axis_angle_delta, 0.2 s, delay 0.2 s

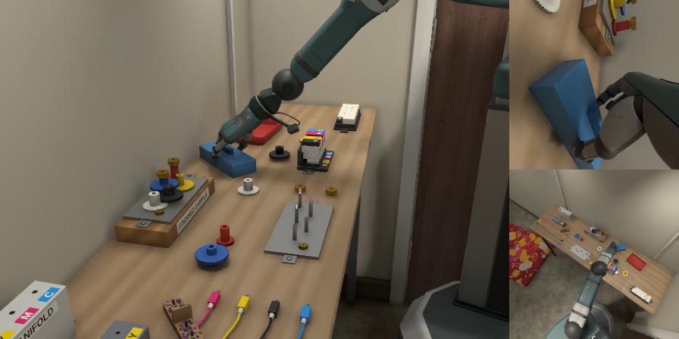R 422 -660 34, -22 -53 -82, 92 -38 0, 42, tips 14 8 124, 15 86 126, 6 44 63. Base. Camera 1371 59 499, -76 -51 -40, -55 84 -3

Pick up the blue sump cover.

position: -1.2 0.3 5.7; rotation: -0.64 0.29 -0.71 0.6; gripper: 2.7; thumb: 0.0 1.1 0.0; index: 0.0 -1.2 0.0; middle: 0.0 0.1 0.0
base: 0.0 0.0 0.0
